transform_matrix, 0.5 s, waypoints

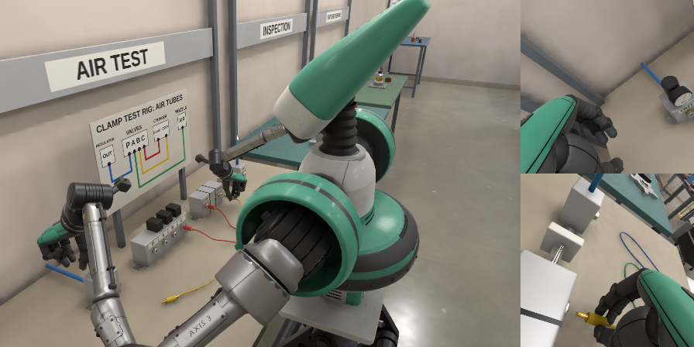R 505 -478 52, 1 0 -100, -21 -98 0, 6, tips 15 35 124, 24 58 126, 7 55 125, -10 43 56, -22 42 51. L 501 242 253, 0 0 -100, -100 0 0, 24, tips 15 -27 124, 24 -66 125, 6 -66 125, -10 -41 66, -21 -39 60. Base. Camera -136 691 798, 37 -82 -44, -91 -41 1
right matrix: 0.977 -0.213 0.009 0.505 -0.213 -0.977 0.003 -0.478 0.008 -0.005 -1.000 0.052; gripper: 0.006; thumb: 0.015 0.035 0.124; index: 0.024 0.058 0.126; middle: 0.007 0.055 0.125; ring: -0.010 0.043 0.056; little: -0.022 0.042 0.051
left matrix: 0.000 -1.000 0.000 0.501 -1.000 0.000 0.000 0.242 0.000 0.000 -1.000 0.253; gripper: 0.024; thumb: 0.015 -0.027 0.124; index: 0.024 -0.066 0.125; middle: 0.006 -0.066 0.125; ring: -0.010 -0.041 0.066; little: -0.021 -0.039 0.060
base: 0.000 0.000 0.000

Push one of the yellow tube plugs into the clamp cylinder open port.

right matrix: 0.977 -0.212 0.012 0.522 -0.212 -0.977 0.001 -0.478 0.012 -0.003 -1.000 0.053; gripper: 0.000; thumb: 0.016 0.048 0.120; index: 0.023 0.051 0.123; middle: 0.006 0.050 0.122; ring: -0.011 0.042 0.057; little: -0.021 0.041 0.051
left matrix: 0.001 -1.000 0.000 0.501 -1.000 -0.001 0.000 0.242 0.000 0.000 -1.000 0.254; thumb: 0.015 -0.026 0.125; index: 0.024 -0.067 0.125
